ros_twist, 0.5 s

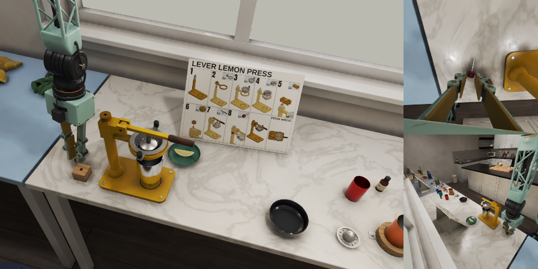R 458 -254 43, -16 4 -99, -22 -98 0, 26. Base. Camera -138 -768 879, 70 11 -71, 23 -97 8

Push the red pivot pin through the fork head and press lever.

twist: {linear: {x: -0.004, y: 0.001, z: -0.022}, angular: {x: 0.00, y: 0.00, z: 0.00}}
gripper: {position: 0.026}
cmd_vel: {linear: {x: 0.000, y: 0.000}, angular: {z: 0.000}}
